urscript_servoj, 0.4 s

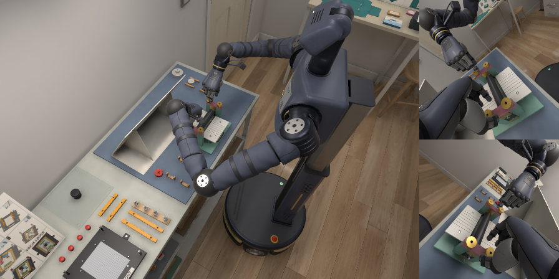R joints 30 46 -36 121 73 -76 -23, 419 -133 174, 0 1 -100, 27 96 1, 18, tips 15 24 124, 15 70 126, 6 43 74, -10 40 66, -22 39 60. L joints 58 32 -64 97 94 -75 -52, 462 42 174, 0 -2 -100, 29 96 -2, 18, tips 16 -24 124, 15 -69 125, 7 -43 74, -10 -40 66, -21 -39 59. Torso joints 827. Base. Camera 234 812 1194, 12 -56 -82, -97 -25 4
servoj([0.5222, 0.8007, -0.6203, 2.1137, 1.2796, -1.3273, -0.4092]) # right
rq_move(207) # right
set_thumb([0.015, 0.024, 0.124]) # right
set_index([0.015, 0.070, 0.126]) # right
set_middle([0.006, 0.043, 0.074]) # right
set_ring([-0.010, 0.040, 0.066]) # right
set_little([-0.022, 0.039, 0.060]) # right
servoj([1.0202, 0.5636, -1.1211, 1.6854, 1.6360, -1.3146, -0.9069]) # left
rq_move(208) # left
set_thumb([0.016, -0.024, 0.124]) # left
set_index([0.015, -0.069, 0.125]) # left
set_middle([0.007, -0.043, 0.074]) # left
set_ring([-0.010, -0.040, 0.066]) # left
set_little([-0.021, -0.039, 0.059]) # left
set_torso([0.827])
set_base([0.000, 0.000, 0.0000])

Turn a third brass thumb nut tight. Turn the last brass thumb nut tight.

servoj([0.6377, 0.7426, -0.6713, 1.9296, 1.4624, -1.4439, -0.7672]) # right
set_index([0.016, 0.071, 0.125]) # right
set_little([-0.022, 0.039, 0.059]) # right
servoj([0.9960, 0.6024, -1.1177, 1.7721, 1.4688, -1.1870, -0.5687]) # left
rq_move(207) # left
set_thumb([0.015, -0.024, 0.124]) # left
set_index([0.015, -0.070, 0.125]) # left
set_middle([0.007, -0.043, 0.073]) # left
set_little([-0.021, -0.040, 0.059]) # left
set_base([0.000, 0.000, -0.0001])
